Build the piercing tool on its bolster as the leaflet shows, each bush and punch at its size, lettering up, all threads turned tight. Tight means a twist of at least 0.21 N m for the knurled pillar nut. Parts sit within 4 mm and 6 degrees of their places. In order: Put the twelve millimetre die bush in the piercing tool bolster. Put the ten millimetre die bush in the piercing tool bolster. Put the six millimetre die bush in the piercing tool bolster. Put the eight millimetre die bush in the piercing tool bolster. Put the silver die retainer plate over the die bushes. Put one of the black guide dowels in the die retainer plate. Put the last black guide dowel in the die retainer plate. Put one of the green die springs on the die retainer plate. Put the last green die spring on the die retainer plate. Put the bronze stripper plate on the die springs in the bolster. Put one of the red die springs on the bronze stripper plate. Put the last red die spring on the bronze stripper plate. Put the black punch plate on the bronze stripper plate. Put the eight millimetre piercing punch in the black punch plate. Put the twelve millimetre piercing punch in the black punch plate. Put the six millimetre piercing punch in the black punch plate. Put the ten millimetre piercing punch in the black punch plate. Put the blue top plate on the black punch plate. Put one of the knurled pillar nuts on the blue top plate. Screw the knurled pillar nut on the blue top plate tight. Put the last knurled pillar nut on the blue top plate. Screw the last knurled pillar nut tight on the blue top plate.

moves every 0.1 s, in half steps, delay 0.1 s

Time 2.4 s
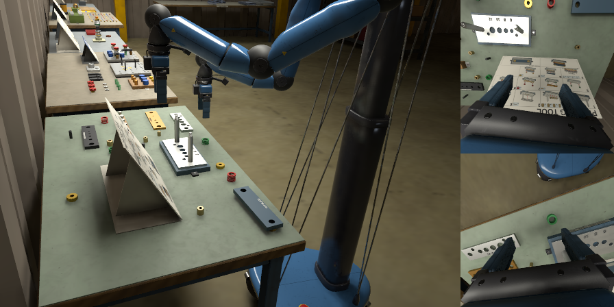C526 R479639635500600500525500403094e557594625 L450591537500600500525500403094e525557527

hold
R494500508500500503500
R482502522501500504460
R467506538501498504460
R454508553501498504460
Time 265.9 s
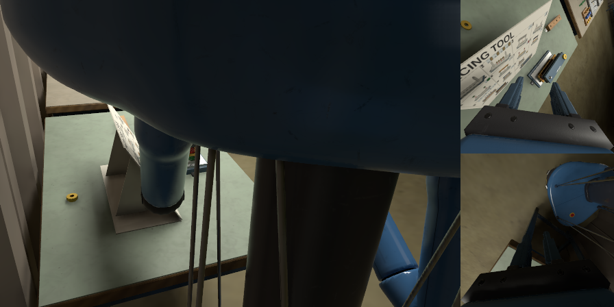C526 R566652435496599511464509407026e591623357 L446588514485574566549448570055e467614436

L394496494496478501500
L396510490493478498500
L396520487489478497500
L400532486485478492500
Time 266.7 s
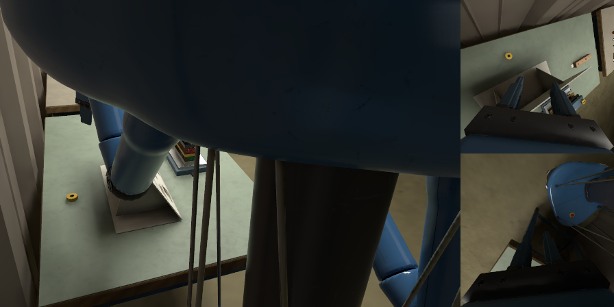C526 R566652435496599511464509407026e591623357 L403599509474587543517461590055e448607439

L450566487480478481500
L462568486480480481500
L470568485480480481500
L478568485478480479500
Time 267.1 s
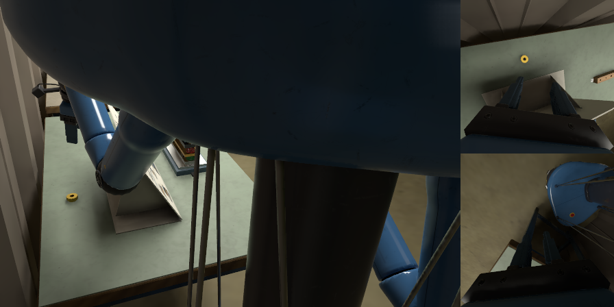C526 R566652435496599511464509407026e591623357 L392614506483595524497475597055e442604439

L484568485477482481500
L491562484479484484500
L493556487484484485500
L489554500488484490500
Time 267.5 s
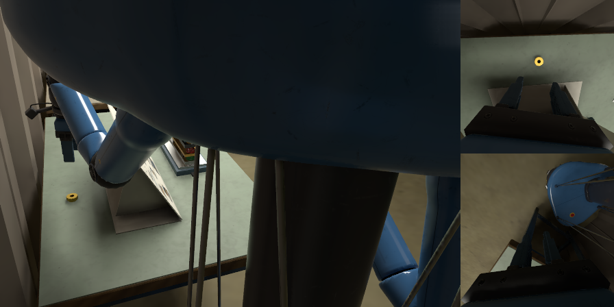C526 R566652435496599511464509407026e591623357 L389629502495600507481493598055e438601441

L481558512495484494500
L478570517497482497500
L479580519499478499500
L487576515499480499500
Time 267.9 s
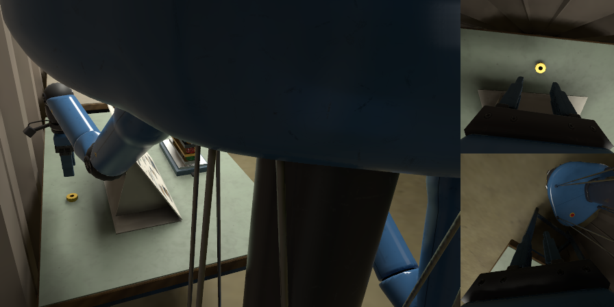C526 R566652435496599511464509407026e591623357 L385644505500600501468499595055e435597443

L494564511499484499500
L498548507
L500534503501498501500
L500518500
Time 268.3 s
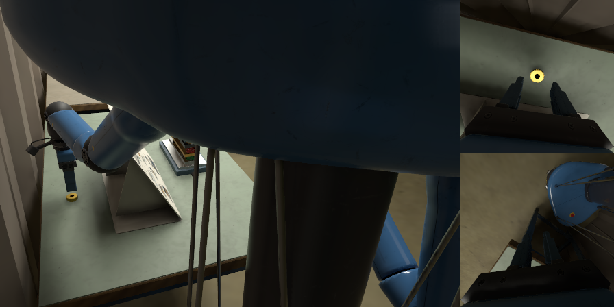C526 R566652435497599511464509407026e591623357 L383657507501600500459501591055e434594445

hold
hold
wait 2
L501500501
L500502503
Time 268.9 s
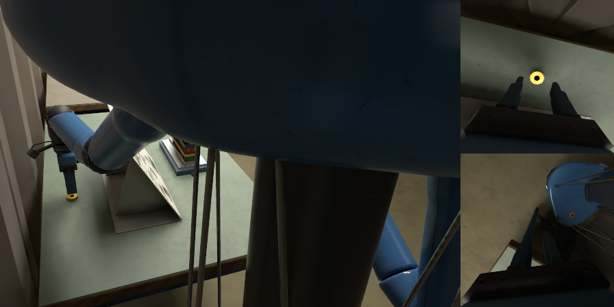C526 R566652435497599511464509407026e591623357 L383659507500600500459500591055e434594445

hold
hold
hold
L497518494500500500491
L495534491
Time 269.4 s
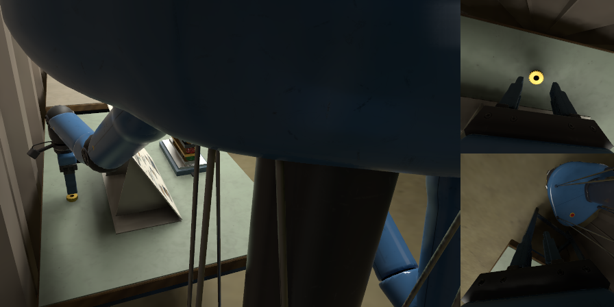C526 R566652435497599511464509407026e591623357 L383659507500600500459500591055e434594446

L495536494
L499530499
L500524500
L501514501
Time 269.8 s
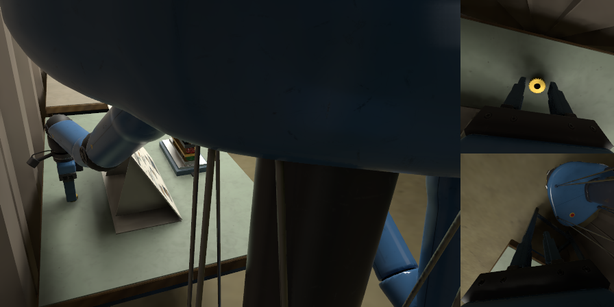C526 R566652435497599511464509407026e591623357 L382666506501600500459500591046e433593446

L501506501
hold
hold
L499498499500500500460
L499498499500500500460
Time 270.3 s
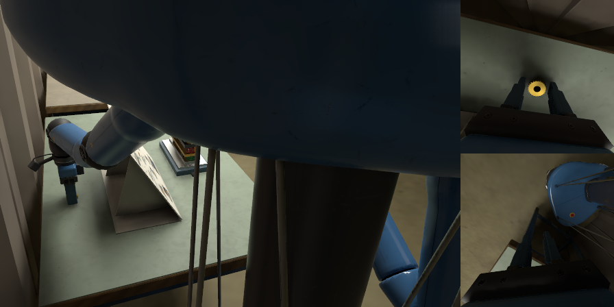C526 R566652435496599511464509407026e591623357 L383668506500600500459500591046e432592446

L500500500500500500460
hold
hold
L500498500500500500467
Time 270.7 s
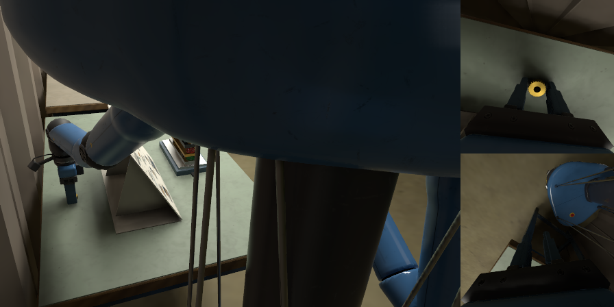C526 R566652435497599511464509407026e591623357 L382668506500600500459500591033e432592446

hold
hold
L500496500
L501482501500498500500
L501466504500496500500
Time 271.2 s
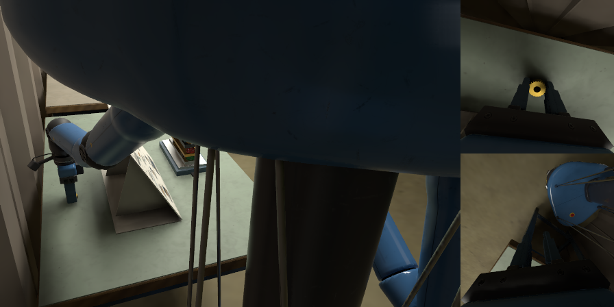C526 R566652435497599511464509407026e591623357 L382668506500600500459500591032e432592446

L501444510501492501500
L502428514501486501500
L506414521500484500500
L510406529501484499500
